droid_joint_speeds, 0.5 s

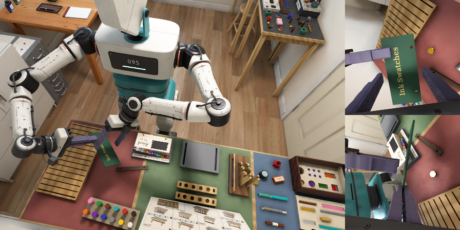R joints 76 41 -77 76 -52 98 -5, 416 -136 191, -52 56 -64, 43 -48 -76, 3. L joints 98 24 -102 123 -125 57 -25, 428 -67 194, 43 -48 -77, -52 56 -64, 93. Torso joints 388. Base. Camera 743 226 1032, -53 -4 -85, -16 99 5

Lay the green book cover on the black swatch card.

[0.04, 0.01, -0.05, 0.00, 0.03, -0.02, -0.01, 1.00, -0.04, -0.08, -0.07, -0.11, -0.10, -0.08, 0.04, 0.59, -0.003, 0.000, 0.000, 0.000]
